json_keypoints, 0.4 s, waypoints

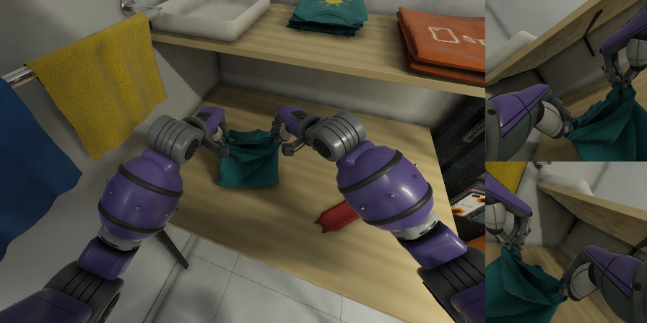R 577 -91 947, 33 19 -92, 90 22 37, 1, tips 15 37 125, 21 52 126, 4 54 126, -12 47 121. L 574 56 947, 35 -16 -92, -91 17 -37, 0, tips 16 -39 124, 22 -53 126, 5 -53 124, -13 -47 121. Base. Head 0 50. Camera 150 0 1344, 64 0 -77, 0 -100 0
{"right": {"points": [537.6, -114.3, 1058.0, 567.8, -93.7, 943.2, 586.7, -89.1, 951.0], "thumb": [14.6, 37.2, 124.6], "index": [20.5, 52.0, 126.0], "middle": [4.0, 54.3, 125.9], "ring": [-12.4, 46.7, 121.4]}, "left": {"points": [532.1, 74.7, 1057.8, 564.7, 57.8, 943.1, 582.9, 54.4, 950.6], "thumb": [15.6, -39.0, 124.3], "index": [22.4, -52.9, 126.4], "middle": [4.8, -53.1, 124.5], "ring": [-12.7, -47.4, 121.4]}, "base": [0.0, 0.0, 0.000], "head": [0.001, 0.872]}

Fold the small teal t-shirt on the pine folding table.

{"right": {"points": [600.3, -111.8, 1049.4, 628.1, -93.4, 933.7, 646.4, -89.2, 940.5], "thumb": [18.8, 70.5, 108.4], "index": [19.1, 32.3, 116.5], "middle": [4.6, 44.5, 120.9]}, "left": {"points": [595.9, 74.4, 1049.2, 624.6, 57.9, 933.4, 643.1, 54.4, 940.2], "thumb": [19.3, -70.3, 108.8], "index": [18.7, -31.2, 116.1], "middle": [4.5, -46.3, 121.3], "ring": [-12.7, -47.3, 121.4]}, "head": [0.003, 0.871]}
